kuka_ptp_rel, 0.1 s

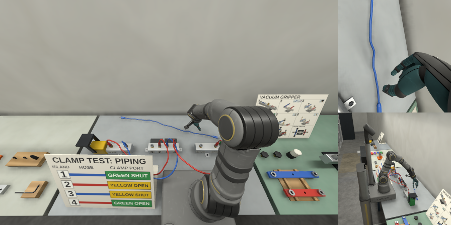R joints 9 14 14 125 -48 30 23, 429 -34 84, -26 -47 -84, 92 14 -36, 16, tips 12 19 105, 13 59 106, 5 36 62. Torso joints 580. Base. Camera 18 158 700, 66 0 -75, -1 -100 0

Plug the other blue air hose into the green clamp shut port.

PTP_REL {A1 -2.23, A2 0.95, A3 -2.12, A4 0.81, A5 -6.49, A6 1.64, A7 8.53}
GRIP(16.0)
